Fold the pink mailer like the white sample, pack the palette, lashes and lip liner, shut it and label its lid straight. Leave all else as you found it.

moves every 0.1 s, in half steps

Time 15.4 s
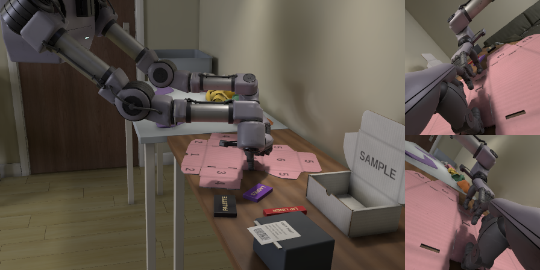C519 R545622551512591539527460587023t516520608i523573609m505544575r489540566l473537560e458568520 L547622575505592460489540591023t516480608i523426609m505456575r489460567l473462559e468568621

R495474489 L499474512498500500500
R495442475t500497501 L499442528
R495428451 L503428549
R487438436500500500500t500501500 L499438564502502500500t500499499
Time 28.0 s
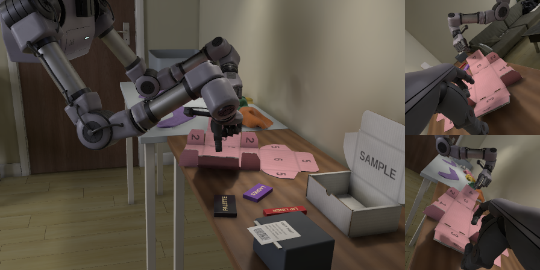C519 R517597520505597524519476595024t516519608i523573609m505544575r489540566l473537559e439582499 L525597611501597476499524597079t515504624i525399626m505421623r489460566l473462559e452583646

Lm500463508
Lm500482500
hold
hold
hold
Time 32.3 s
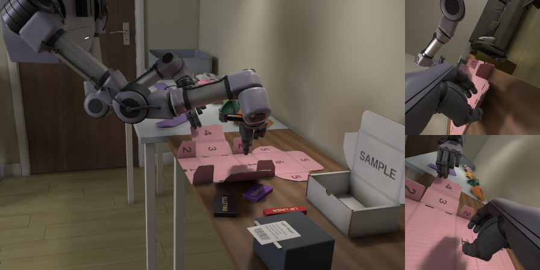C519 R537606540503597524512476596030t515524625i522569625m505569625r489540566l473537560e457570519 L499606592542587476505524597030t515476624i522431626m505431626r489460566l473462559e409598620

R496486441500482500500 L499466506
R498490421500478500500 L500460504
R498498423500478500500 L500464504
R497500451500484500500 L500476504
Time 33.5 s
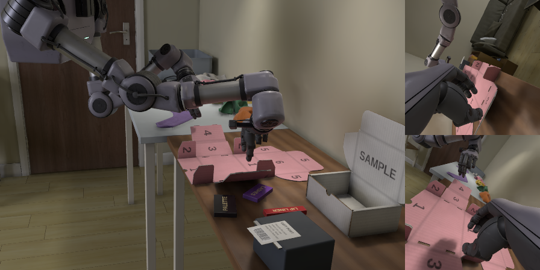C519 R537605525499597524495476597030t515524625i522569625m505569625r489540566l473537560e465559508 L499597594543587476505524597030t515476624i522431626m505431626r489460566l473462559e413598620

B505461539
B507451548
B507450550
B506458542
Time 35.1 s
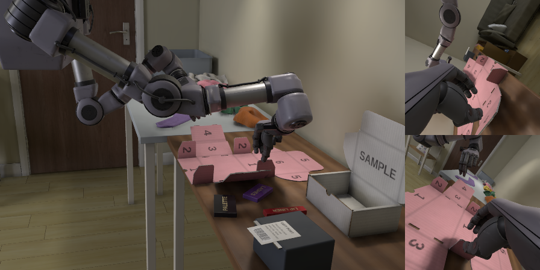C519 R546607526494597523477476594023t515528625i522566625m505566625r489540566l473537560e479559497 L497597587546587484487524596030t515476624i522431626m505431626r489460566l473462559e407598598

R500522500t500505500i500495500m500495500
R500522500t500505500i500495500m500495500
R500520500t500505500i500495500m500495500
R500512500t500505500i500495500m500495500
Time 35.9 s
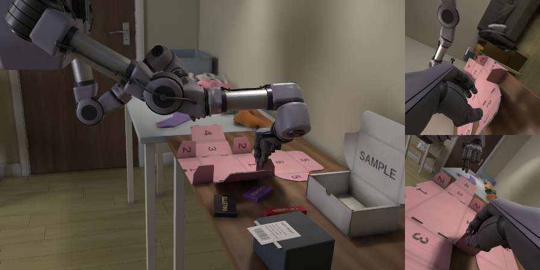C519 R546612526494597523477476594001t515539625i521555626m505555626r489540566l473537560e480557497 L497597587546587484487524596030t515476624i522431626m505431626r489460566l473462559e407598598

R500502500t501513495i500495497m500494496r500500499l500500499
Rt503525489i499490495m500489493r500500497l500500497
Rt505534482i499487492m500486491
Rt505531484i499486493r500500497
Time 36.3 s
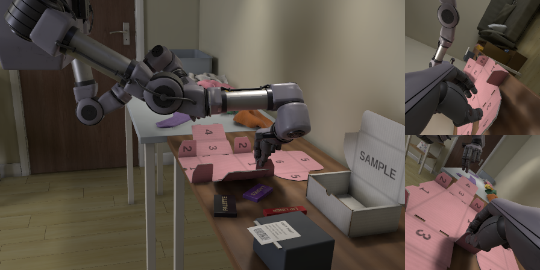C519 R546612526494597523477476594000t515541624i521554625m505554625r489540564l473538558e480557497 L497598587546587484487524596030t515476624i522431626m505431626r489460566l473462559e407598598

Rt505531484i499485493m500485491r500500497l500500498
Ri499484493l500500498
Rr500500497l500500498
Rm500485492r500501497l500500498
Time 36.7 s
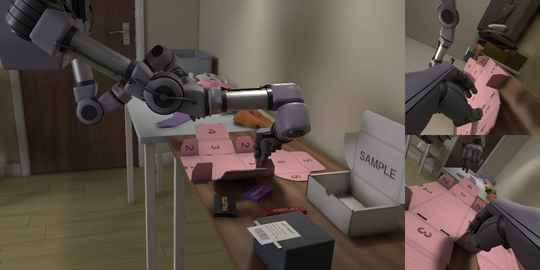C519 R546612526494597523477476594000t515542624i521554625m505554625r489540560l473537555e480557497 L497597587546587484487524596030t515476624i522431626m505431626r489460566l473462559e407598598

hold
R500500502r500501498l500501498
R500500516500504500500
R501500530500510500500
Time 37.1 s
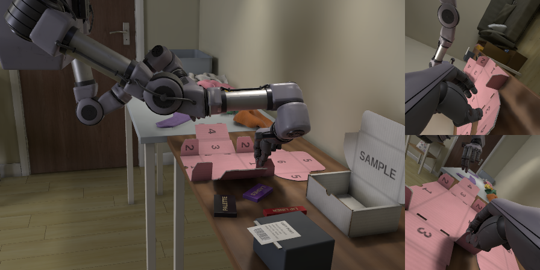C519 R546612526495597523478476594000t515542624i521554625m505554625r488541558l473538553e479558498 L497597587546587484487524596030t515476624i522431626m505431626r489460566l473462559e407598598

R500500538502512500500r500501499l500501499
R500500538502512500500
R500498538500512500500
R500500540500512500500r500501499l500501499
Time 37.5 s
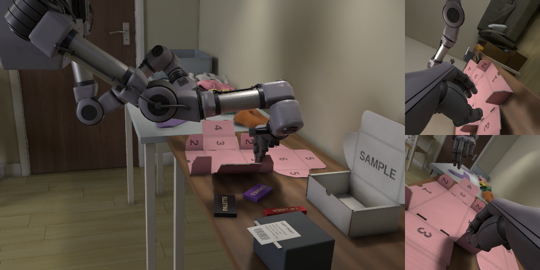C519 R546612535497597524487476596000t515542624i521554625m505554625r488542557l472539552e475564502 L497597587546587484487524596030t515476624i522431626m505431626r489460566l473462559e407598598

R500500540500512500500
R498500536500512500500
R500498522
hold
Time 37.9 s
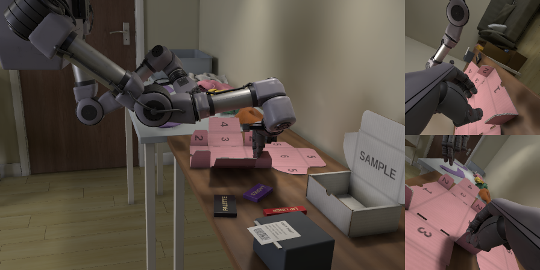C519 R546612542499597524494476597000t515542624i521554625m505554625r488543556l472540551e472567506 L497598587546587484487524596030t515476624i522431626m505431626r489460566l473462559e407598598

hold
hold
R500500496500496500500 L511514495
R503500492500492500500 L521526492
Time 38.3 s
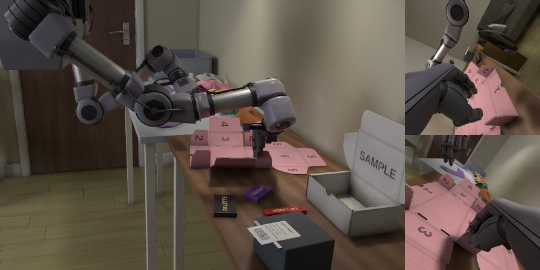C519 R546612542498597524493476597000t515542624i521554625m505553625r488543556l472540551e472567506 L497599587546587484487524596030t515476624i522431626m505431626r489460566l473462559e408598597

R505500488500490500500 L519534492
R505500488500492500500 L508534497
R501500494500494500500 L500524500
hold
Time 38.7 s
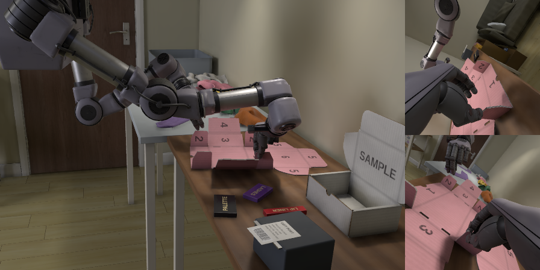C519 R547612540497597524487476596000t515542624i521554625m505553625r488543556l472540551e476563505 L500605585546587484487524596030t515476624i522431626m505431626r489460566l473462559e407598597

hold
R502500500
hold
hold
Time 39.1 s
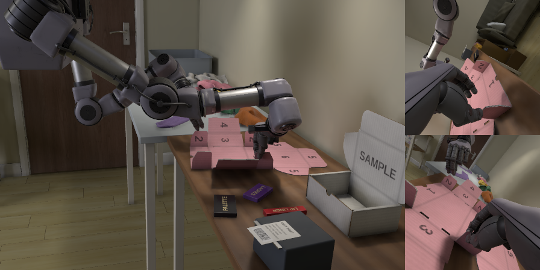C519 R547612540497597524487476596000t515542624i521554625m505553625r488543556l472540551e476562505 L500605585546587484487524596030t515476624i522431626m505431626r489460566l473462559e407598597

L509504511500506500500t500498500i500503500m500502500
L516510518500510500500t500495500i499506500m500506500
L514516516
L506522505t500496500i499506500m500506500
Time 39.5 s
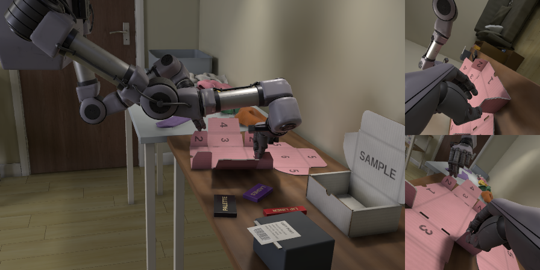C519 R547612540497597524487476596000t515542624i521554625m505553625r488543556l472540551e476562505 L502607588545587482491524597022t515472624i522436626m505435626r489460566l473462559e409598603

L498528498t500496500i499506500m500506500
L498526500t500496500i499506500m500506500
L500516502t500496500i499507499m500506499
Lt500496500i499507499m500506499
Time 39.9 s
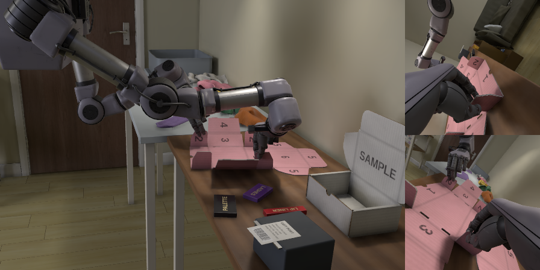C519 R547612540497597524487476596000t515542624i521554625m505553625r488543556l472540551e476562505 L502612588545587482491524597010t515468624i521443626m505442625r489460566l473462559e407599604

Lt500496500i499506500m500505500
L500498498500502500500t500496500m500504500
Lt500496500m500504500
L500500500t500499500m500501500
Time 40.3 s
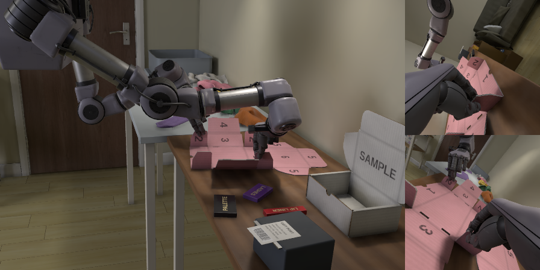C519 R547612540497597524487476596000t515542624i521554625m505553625r488543556l472540551e476562505 L502612588545587482492524597001t515464625i521448626m505447626r489460566l473462559e407598604

Lt501488496i499507497m500505497r500500499l500500499
R500500500500502500500 L498500500500498500500t502477490i499513494m500510493r500500497l500500497
R497500506500508500500 L491500491500494500500t504469485i499517492m500515491
R495500512500514500500 L484500482500490500500m500514492r500500497
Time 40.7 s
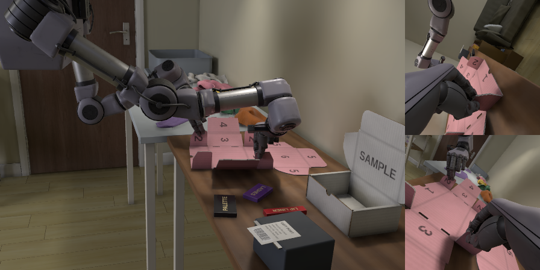C519 R547612540497597524488476596000t515542624i521554625m505553625r488543556l472540551e475564505 L502612588545587483491524597000t515462624i521450625m505448624r489460564l473462558e406599602

R495500510 L485500486r500500497l500500498
R498500504500504500500 Ll500500498
Lr500500497l500500498
Ll500499498
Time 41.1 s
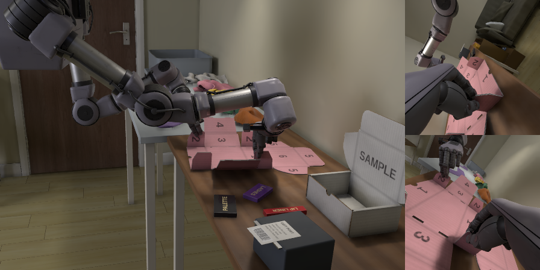C519 R547612542499597524494476597000t514542624i521554625m505554625r488543556l472540551e472567505 L500612586546587484488524596000t514461624i521450625m505448625r489460561l473462555e404598598

Lr500499497l500499498
hold
L500500498r500499498l500499498
L500502496
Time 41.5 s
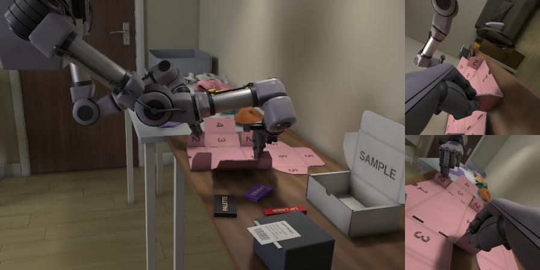C519 R546612542499597524493476597000t514542624i521554625m505554625r488543556l472540551e472567506 L500612586546587484488524596000t514461624i521450625m505448625r488459558l473461553e404598598

R500502500 Lr500499498
hold
hold
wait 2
Lt506472486r500499500l500501504
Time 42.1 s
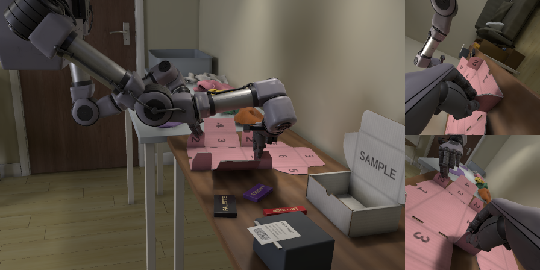C519 R547612542499597524493476597000t514542624i521554625m505554625r488543556l472540551e472567505 L500612585546587484488524596000t514461624i521450625m505448625r488458556l472461552e404598597

hold
Ll500502503
Ll500502502
Rt506530485m500484491 Ll501502502
Ll500502502
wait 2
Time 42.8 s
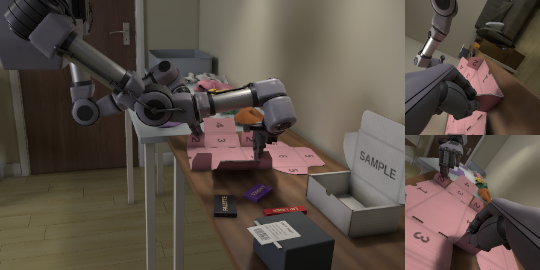C519 R547612542499597524493476597000t515542624i521554625m505554625r488543556l472540551e472567505 L500612585546587484488524596000t515461623i521450625m505448625r488457556l473465558e404598597

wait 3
L502498500
hold
hold
L500500500
hold
L500500500500500502500
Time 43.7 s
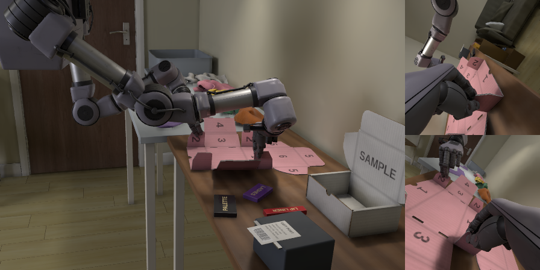C519 R547612542499597524493476597000t515542624i521554625m505554625r488543556l472540551e472567505 L500612585546587484488524596000t515461623i521450625m505448625r488457556l473465558e404598597

R496500502501504488500 L504498500499502514500
R490500501503506474500 L510496501495504528500
R486502500503508470500 L514494501494506536500
R488502501503508468500 L518494502494508538500
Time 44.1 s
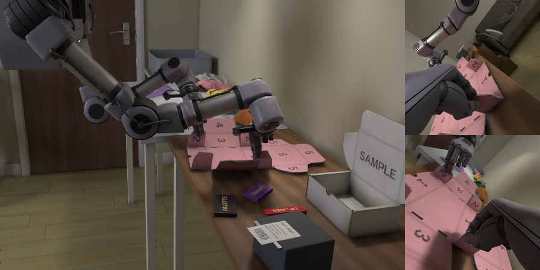C519 R545612542514596525493476597000t515542624i521553625m505554626r488543556l472540551e464576505 L501611585530593481486524596000t515461623i521450625m505448625r488457556l473465558e413597601

R488508501503508468500t507530485m500483490 L520494502494510536500
R484512500501508468500 L518498504492510533500
R478514500501508470500 L516504504491508531500
R474516499503506474500 L516506502491506525500
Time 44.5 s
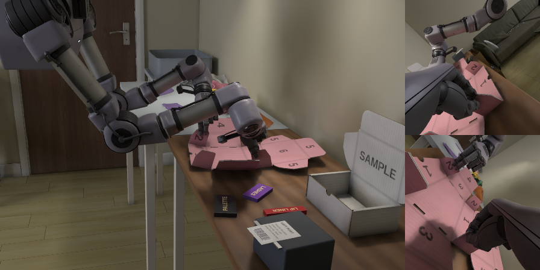C519 R544612542537589525493476597000t515542624i521553625m505555626r488543556l472540551e451586506 L504611586505596474487526596000t515461623i521450625m505448624r488457556l473465558e426593607

R470516497502504484500 L516508502
R466518496m500481488 L514510500499500506500
R464522496 L514512500502500504500
R462526496 L514512500502500504500
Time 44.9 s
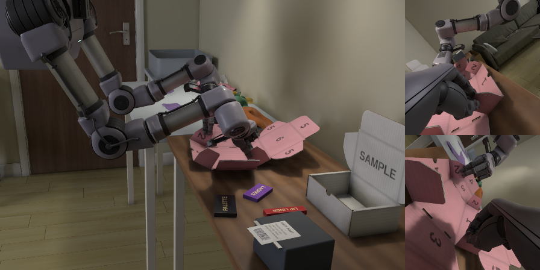C519 R538612541545585525493475597000t513542624i521553625m505555625r488543556l472540551e443590506 L508610586497596473487527596000t516460623i521449625m505448625r488457556l473465558e432591609

R462530496 L516514500502500502500
R464534496 L514516500
R468538497 L514516500504500500500
R470540495t511529486m500482490 L514516498504500502500
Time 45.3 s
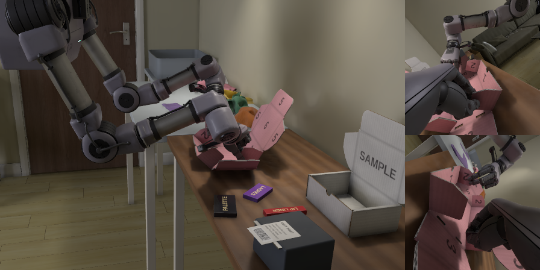C519 R533616541545585525493475597000t512542624i521554625m505555625r488543556l472540551e437593506 L512611587495597474487525596000t516459623i521448626m505447626r488457556l473465558e437588609

R478538496 L514516498504498502500
R484534496 L516518500506498501500
R490526497 L518520500506500501500
L518520498504500500500
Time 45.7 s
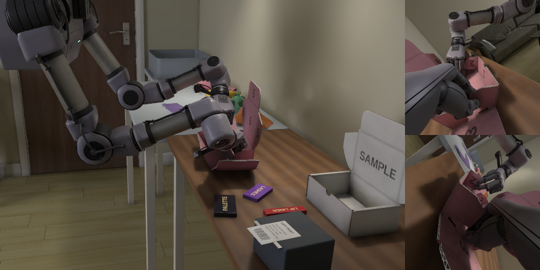C519 R530620541545586525493475597000t513542624i521554625m505555625r488543556l472540551e434594506 L515613587492597477487521597000t517459622i521448626m505447626r488457556l473465558e441586607

R494514497 L516522498504500500500
L516524500506500501500
L514528500
L510526499502500500500
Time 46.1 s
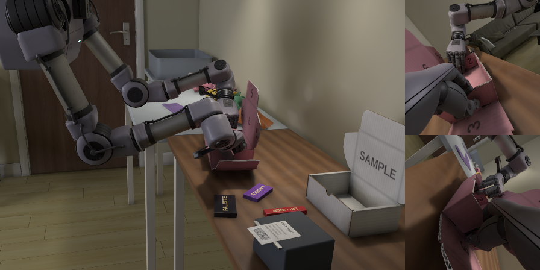C519 R530620541545586525493475597000t513542624i521554625m505555625r488543556l472540551e434594506 L519617587490597480487519597000t516459622i521448626m505447626r488457556l473465558e445583607

L506520499500500502500
Rt511529485 L502516498500500504500
hold
Ll500502503
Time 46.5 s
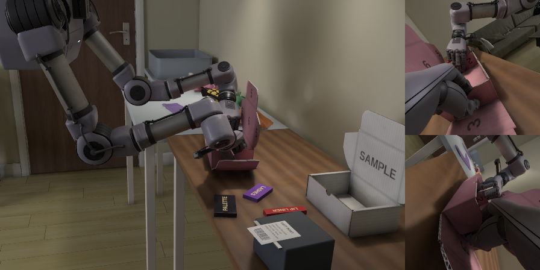C519 R530621541545586525493475597000t514542624i521554625m505555625r488543556l472540551e434594506 L520618587487597479487519597000t517459622i521448626m505447626r488457556l473465557e447582607

L498510498
hold
R498500498500500500500 Li499512495l500501503
Ll500501504
Li499513495
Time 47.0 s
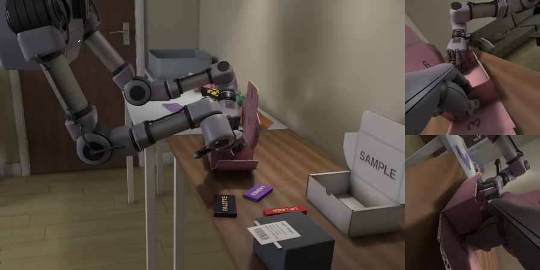C519 R530620541546585525492476597000t515542624i521554625m505555625r488543556l472540551e433594506 L520617587488597479487519597000t517459622i521447626m505447626r488457556l474467561e447582607

hold
R500500498500500500500
hold
hold
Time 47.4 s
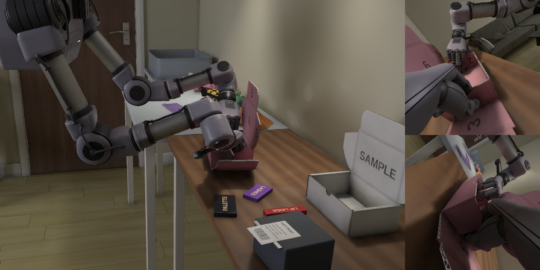C519 R530620541547585525492476597000t515542624i521554625m505554625r488543556l472540551e433594506 L520617587488597479487519597000t517459622i521447626m505447626r488457556l474468563e447582607

hold
Rt510528486m500483491
Rt505514495i499492497m500492496 L498516498
Rt499500500i500501500m500499500 L498518498
R498504498500500504500t500499500m500501500 L498520498
R496504496499500506500i500501500
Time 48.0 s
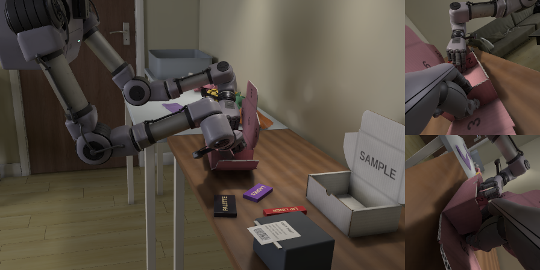C519 R530620541545586525492476597001t514540624i521556625m505556625r488543556l472540551e433594506 L520618588489597479487519597000t517459622i521447626m505447626r488457556l474468562e447582607

R498500496t501500500m500501500
R498496498t501499500i500501500 Lm500514492
R498488498500500502500t501494500i501505500m500505500r500500501l500500501
R498484498t501490499i501507499m500507499r500499505l500499504
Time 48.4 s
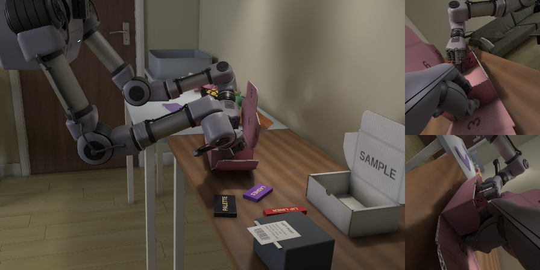C519 R529619541544586525493476597007t515537624i521558625m505559625r488543556l472540552e434594506 L520618588490597479487519597000t517458622i521447626m505446627r488457556l474468562e447582607

R500488498t501492500i501505500m500506500l501498505 Ll500500501
Rt500496500m500502500r500499505l501498506
Rr500499505
Rm500499500r500499505l500500503
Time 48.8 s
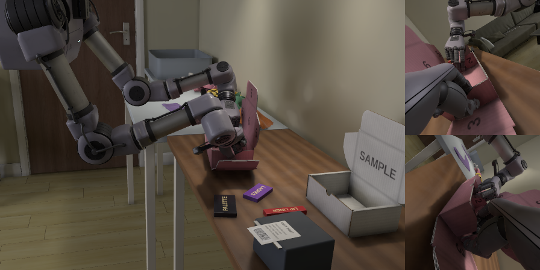C519 R530618541544586525493476597017t515531624i522562625m505563625r489541563l473538558e434594506 L520618588490597479487519597000t517458622i521447626m505446627r488457556l474468562e447582607

Rr500499504
Rl500500501
R500500498
R502500496
hold
R500498498
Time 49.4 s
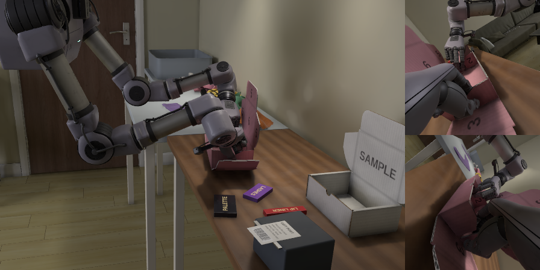C519 R530618540544586525493476597016t515531624i522562625m505563625r489540566l473538559e435594506 L520618588490597479487519597000t517458622i521447626m505446627r488457556l474468562e447582607

hold
hold
R492466497t500496500i500504500m500504500
R487430495t500493500i501508500m500507500
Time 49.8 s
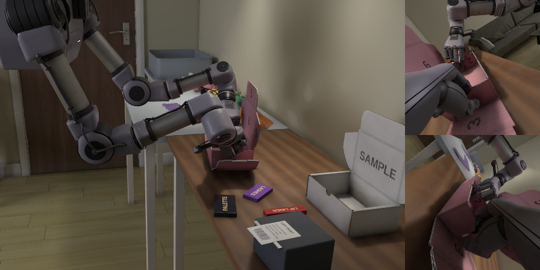C519 R529615540544586525493476597017t515530624i522563625m505563625r489540566l473538559e435594506 L520618588490597479487519597000t517458622i521447626m505446627r488457556l474468562e447582607

R485420486499500506500t500490500i501510500m500510500
R488426477498498516500t500489500i501511500m500511500
R494448461497496526500t500489500i501511500m500511500
R497468449497494532500t500491500i501509500m500509500
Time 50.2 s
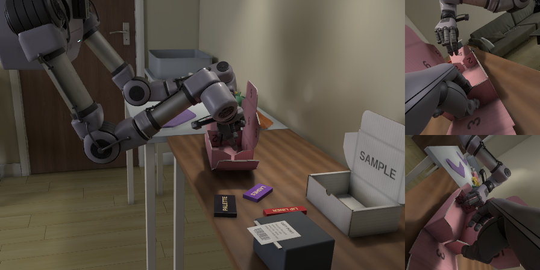C519 R527601537537590524494476597039t515520624i523574625m505574625r489540566l473538559e440592502 L520618588490597479487519597000t517458622i521447626m505446627r488457556l474468562e447582607

R498482439496494536500
R499486434496494536500
R503488416497496530500
R507492400499498524500
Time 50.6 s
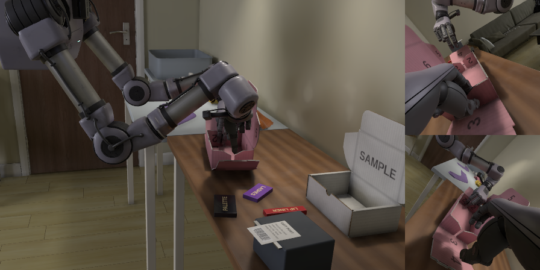C519 R526597524513597523496478597053t515513624i524581625m505581625r489540566l473538559e451586486 L520618588490597479487519597000t517458622i521447626m505446627r488457556l474468562e447582607

R508500390500498514500
R509508396504498504500
R508526410
R506540426
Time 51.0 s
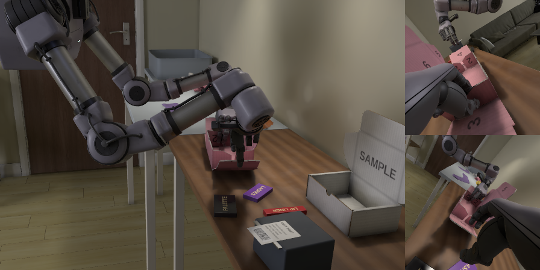C519 R527599500504597524496476597054t515513624i524581625m505582625r489540566l473538559e452579467 L520618587490597479487519597000t517458622i521447626m505446627r488457556l474468562e447582607

R502530460
R501514486
R500502498500500500500
R500500500
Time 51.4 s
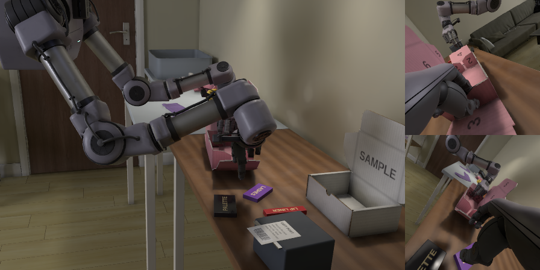C519 R528603495504597524496476597054t515513624i524581625m505582625r489540566l473538559e452579464 L520618588490597479487519597000t517458622i521447626m505446627r488457556l474468562e447582607

hold
hold
hold
R495526508500502500500
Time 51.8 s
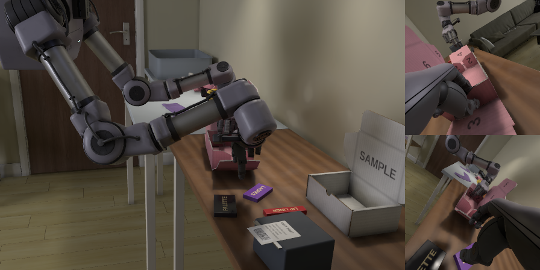C519 R528603495504597524497476597054t515513624i524581625m505582625r489540566l473538559e452579464 L520618587490597479487519597000t517458622i521447626m505446627r488457556l474468562e447582607

R492546519500504500500
R490538533504504500500
R494510542506502499500
R495490544510500499500
